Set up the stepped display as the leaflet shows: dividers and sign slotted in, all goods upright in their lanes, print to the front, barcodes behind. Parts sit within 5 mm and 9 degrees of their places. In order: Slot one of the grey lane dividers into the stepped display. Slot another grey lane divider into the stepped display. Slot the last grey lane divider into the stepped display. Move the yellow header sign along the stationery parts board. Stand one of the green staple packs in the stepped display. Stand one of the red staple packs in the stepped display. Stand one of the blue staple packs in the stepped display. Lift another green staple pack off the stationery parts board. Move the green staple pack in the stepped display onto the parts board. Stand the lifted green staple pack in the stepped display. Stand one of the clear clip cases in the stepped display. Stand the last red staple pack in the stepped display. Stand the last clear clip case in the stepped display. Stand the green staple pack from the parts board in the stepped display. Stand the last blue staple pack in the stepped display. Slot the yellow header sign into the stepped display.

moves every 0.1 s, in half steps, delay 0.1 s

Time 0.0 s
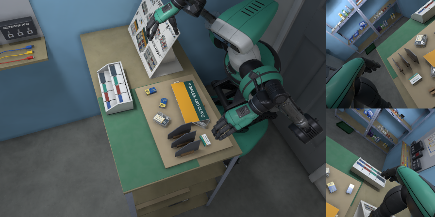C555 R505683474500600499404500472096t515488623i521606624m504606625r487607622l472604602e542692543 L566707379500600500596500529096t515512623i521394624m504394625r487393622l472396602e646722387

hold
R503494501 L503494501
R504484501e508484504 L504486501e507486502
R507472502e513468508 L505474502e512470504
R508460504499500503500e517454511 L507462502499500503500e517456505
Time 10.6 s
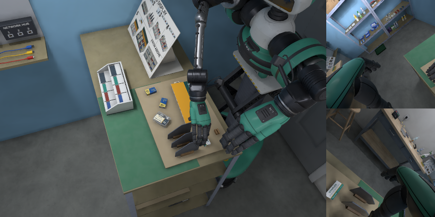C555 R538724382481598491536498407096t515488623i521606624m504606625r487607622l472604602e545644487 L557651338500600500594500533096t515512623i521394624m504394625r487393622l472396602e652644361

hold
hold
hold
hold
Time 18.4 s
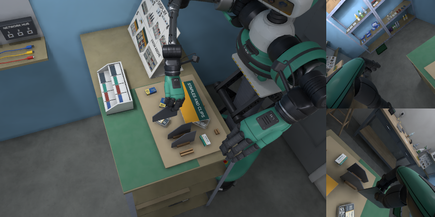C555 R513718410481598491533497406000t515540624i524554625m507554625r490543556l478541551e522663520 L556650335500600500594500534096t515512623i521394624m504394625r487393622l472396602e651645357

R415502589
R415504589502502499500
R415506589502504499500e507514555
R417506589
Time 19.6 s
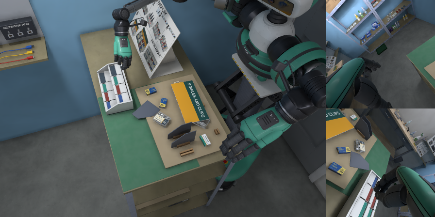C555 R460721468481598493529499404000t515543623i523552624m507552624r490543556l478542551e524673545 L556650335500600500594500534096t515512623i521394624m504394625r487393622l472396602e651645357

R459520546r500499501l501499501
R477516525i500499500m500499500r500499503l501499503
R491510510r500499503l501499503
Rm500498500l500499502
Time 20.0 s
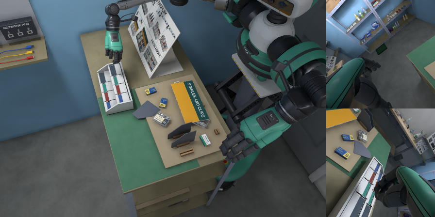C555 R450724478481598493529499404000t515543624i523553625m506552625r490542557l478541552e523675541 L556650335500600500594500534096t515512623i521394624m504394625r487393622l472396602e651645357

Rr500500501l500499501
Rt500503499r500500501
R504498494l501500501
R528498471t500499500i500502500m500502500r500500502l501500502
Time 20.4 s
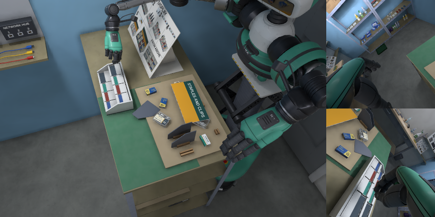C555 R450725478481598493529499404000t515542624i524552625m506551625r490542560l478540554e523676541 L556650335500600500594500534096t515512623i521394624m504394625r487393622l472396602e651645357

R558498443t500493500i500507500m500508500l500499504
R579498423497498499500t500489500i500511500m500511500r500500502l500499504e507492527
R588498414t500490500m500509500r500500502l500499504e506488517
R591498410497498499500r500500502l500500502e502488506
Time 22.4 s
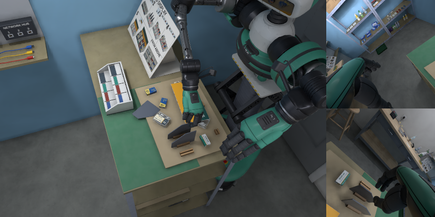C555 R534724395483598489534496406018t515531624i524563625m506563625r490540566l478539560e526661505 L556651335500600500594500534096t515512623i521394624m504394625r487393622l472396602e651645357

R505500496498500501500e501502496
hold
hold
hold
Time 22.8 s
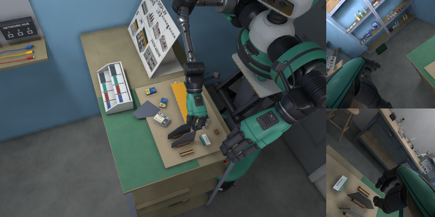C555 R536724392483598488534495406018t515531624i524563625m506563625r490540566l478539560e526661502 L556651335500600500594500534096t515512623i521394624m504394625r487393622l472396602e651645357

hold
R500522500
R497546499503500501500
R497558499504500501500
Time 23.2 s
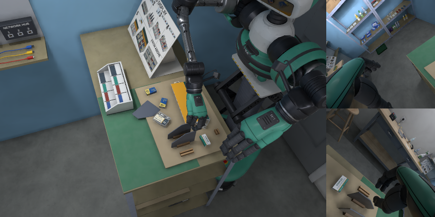C555 R536725392482598488535495406018t515531624i524563625m506563625r490540566l478539560e526661502 L556650335500600500594501534096t515512623i521394624m504394625r487393622l472396602e651645357

R496556499503502501500
R497552499
R500542500501500502500e503510490
R500532500
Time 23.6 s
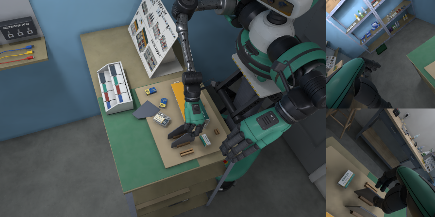C555 R536737392482598490534497406018t515531624i524563625m506563625r490540566l478539560e526667500 L556650335500600500594500534096t515512623i521394624m504394625r487393622l472396602e651645357

R500524500
hold
R500504500
hold
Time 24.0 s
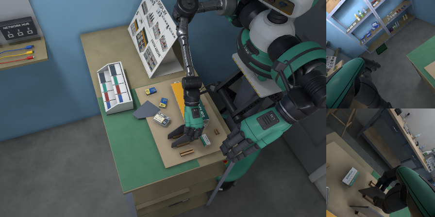C555 R536743392481598490534497406018t515531624i524563625m506563625r490540566l478539560e527668498 L556650335500600500594500534096t515512623i521394624m504394625r487393622l472396602e651645357

hold
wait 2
Rt500504500i500496500m500496500
hold
Ri500496500m500496500
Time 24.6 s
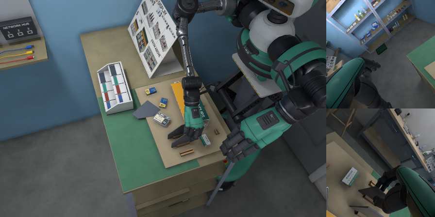C555 R536743392481598490534497406016t515531624i524562625m506562625r490540566l478539560e527668498 L556650335500600500594500534096t515512623i521394624m504394625r487393622l472396602e651645357

Rt500503500i500496500m500496500
Rt500503500i500496500m500496500
Ri500496500m500496500
Rt500503500i500495500m500495500
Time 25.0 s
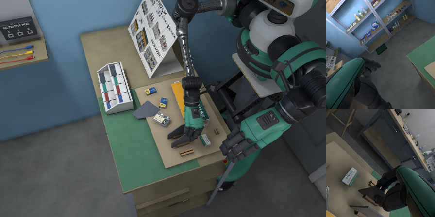C555 R536743392481598490534497406006t515536624i524557625m506557625r490540566l478539560e527668498 L556650335500600500594500534096t515512623i521394624m504394625r487393622l472396602e651645357

Rt500503500i500495500m500496500
Rt500501500i500496500m500496500
Rt500505498i499498499m500498499r500500499l501500499
Rt501512496i498496498m500496497r500500497l501500497
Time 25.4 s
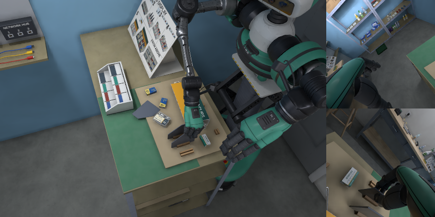C555 R536743392481598490534497406001t515537624i524553626m506553626r490540566l478539560e527668498 L556650335500600500594500534096t515512623i521394624m504394625r487393622l472396602e651645357

Rt502517494i498494497m500494496
Rr500500497l501500497
Ri499492497m499492496r500500497
Rt501515494r500500497l500500498
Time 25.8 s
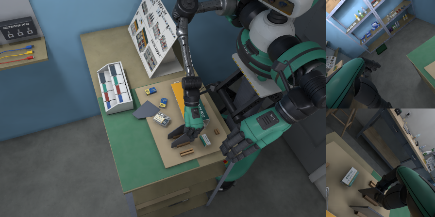C555 R536743392481598490534497406000t515539624i523553625m507553625r490540563l479539557e527668498 L556650335500600500594500534096t515512623i521394624m504394625r487393622l472396602e651645357

Ri498492497r500500497l500500498
Rr500500497l500500498
R500486500
R500464500r500501498l500501498
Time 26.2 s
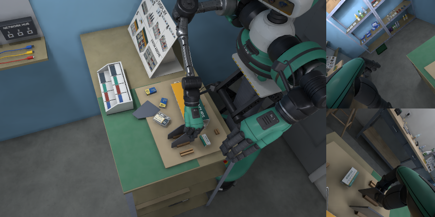C555 R536743392481598490534497406000t515539624i523552625m506552625r491540559l479539554e527668498 L556650335500600500594500534096t515512623i521394624m504394625r487393622l472396602e651645357

R501434502
R501410502e502458512
R492402507r499501499l500501499e501456521
R481412519e496470531
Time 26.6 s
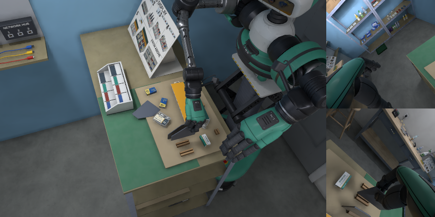C555 R536728392481598490534497406000t515540624i523553625m506552625r491541557l479540552e527663501 L556650335500600500594500534096t515512623i521394624m504394625r487393622l472396602e651645357

R460438542e488486549
R435468563502502499500r500502499l500501499e484496563
R420494579e483510578
R414502586500502500500e484522582
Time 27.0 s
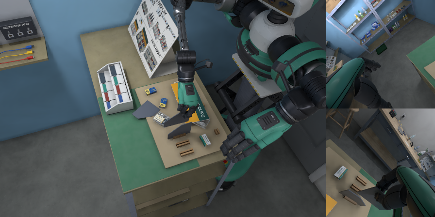C555 R525717402481598491533498406000t515540624i523553625m506552625r490542556l478542551e525659510 L556650335500600500594500534096t515512623i521394624m504394625r487393622l472396602e651645357

R412504586500502500500e489522578
R412506586502502499500
R412506586
R412504586503502501500
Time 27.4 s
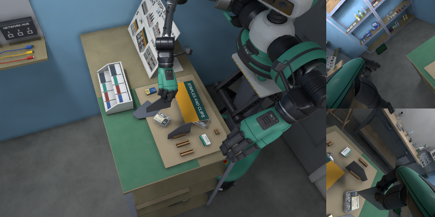C555 R504718423481598491532497405000t515540624i523553625m506552625r490543556l478542551e522665531 L556650335500600500594500534096t515512623i521394624m504394625r487393622l472396602e651645357

R412506586e506514553
R412504586502504499500
R414504586
R414508588
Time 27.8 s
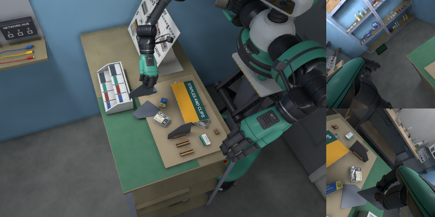C555 R488719439481598492531498405000t515540624i523553625m506552625r490543556l478542551e523668539 L556650335500600500594500534096t515512623i521394624m504394625r487393622l472396602e651644357

R412506586503502501500
R412504586e503508516
R412504586503502501500e499506504
R412504586e498506494
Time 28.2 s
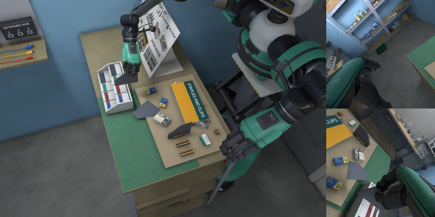C555 R469720458481598493530499405000t515540624i523553625m506552625r490543556l478542551e524672545 L556651335500600500594500534096t515512623i521394624m504394625r487393622l472396602e651644357

R418506580501502502500
R428512572
R445520555502502499500
R465518534
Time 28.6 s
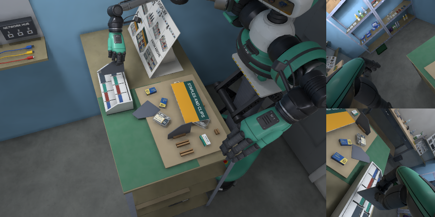C555 R453722474481598493529499404000t515540624i523553625m506552625r490543556l478542551e524674543 L556650335500600500594501534096t515512623i521394624m504394625r487393622l472396602e651644357

R484514514
hold
R501500502
hold
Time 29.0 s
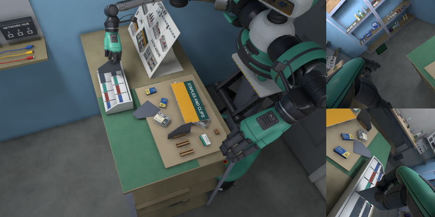C555 R450725477481598493529499404000t515540624i523553625m506552625r490543556l478542551e523676539 L556650335500600500594500534096t515512623i521394624m504394625r487393622l472396602e651645357

R500500500501500502500
hold
hold
Re500490500
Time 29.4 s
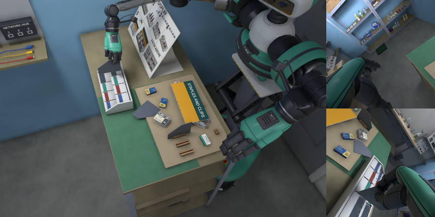C555 R450725477480598494529499404000t515540624i523553625m506552625r490543556l478542551e523676540 L556650335500600500594500534096t515512623i521394624m504394625r487393622l472396602e651644357

Re500480500
Re499474496
Re501472496
Re501474496
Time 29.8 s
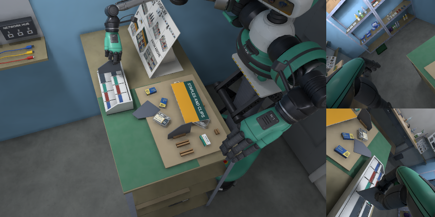C555 R450725477480598494529500404000t515540624i523553625m506552625r490543556l478542551e523673539 L556650335500600500594500534096t515512623i521394624m504394625r487393622l472396602e651645357

Re500478494
Re501474491
hold
hold
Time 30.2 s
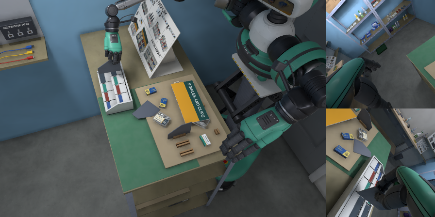C555 R449725477480598494529500404000t515540624i523553625m506552625r490543556l478542551e523667538 L556650335500600500594500534096t515512623i521394624m504394625r487393622l472396602e651644357

hold
hold
R497506499495498498500
R496514495492496496500
R495516493492496496500
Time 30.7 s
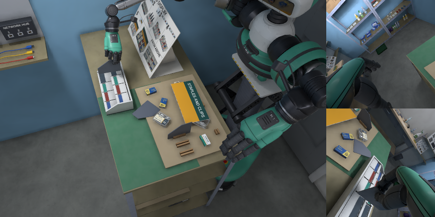C555 R449725477481598492529498404000t515540624i523553625m506552625r490543556l478542551e523667537 L556650335500600500594500534096t515512623i521394624m504394625r487393622l472396602e651645357

R495514493493496498500
R497510497
hold
hold
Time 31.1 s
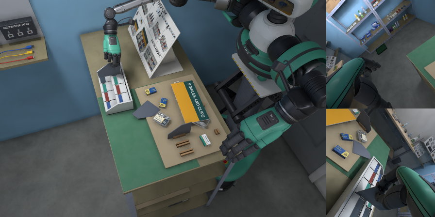C555 R448728476483598487531493405000t515540624i523553625m506552625r490543556l478542551e522671534 L556650335500600500594500534096t515512623i521394624m504394625r487393622l472396602e651645357

hold
hold
R500500500500498500500
R500502500
R500506500e497516499
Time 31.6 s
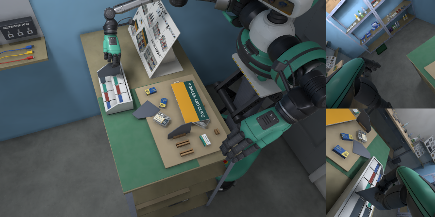C555 R448728476483598487532493405000t515540624i523553625m506552625r490543556l478542551e522672534 L556650335500600500594500534096t515512623i521394624m504394625r487393622l472396602e651645357

R501508502
R501512502
R500510500
R502510499
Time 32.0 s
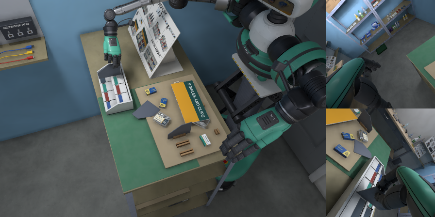C555 R449730476483598487532493406000t515540624i523553625m506552625r490543556l478542551e522674534 L556650335500600500594500534096t515512623i521394624m504394625r487393622l472396602e651645357

R503510501
R503512501e499516504
R503512501e499518504
R503510501e499514504
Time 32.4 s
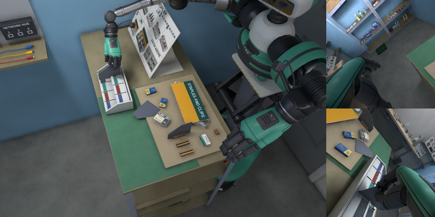C555 R449733476483598487532493406000t515540624i523553625m506552625r490543556l478542551e522676534 L556650335500600500594500534096t515512623i521394624m504394625r487393622l472396602e651645357

R503510501
R503510501
R503512501
R502510499t502514495
